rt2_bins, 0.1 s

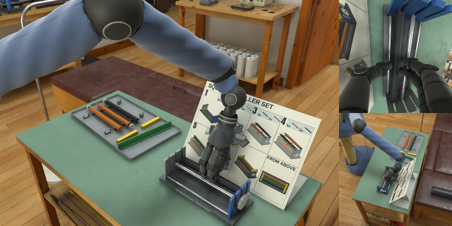R 285 -958 861, -26 16 -95, -82 49 31, 15, tips 0 -19 176, 15 19 178, -15 19 178. Base. Camera -484 -975 1548, 84 18 -51, 20 -98 -1

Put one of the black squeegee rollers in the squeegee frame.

0 128 128 128 128 128 128 232 128 123 129 128 132 129 128 132 129 128 128 128
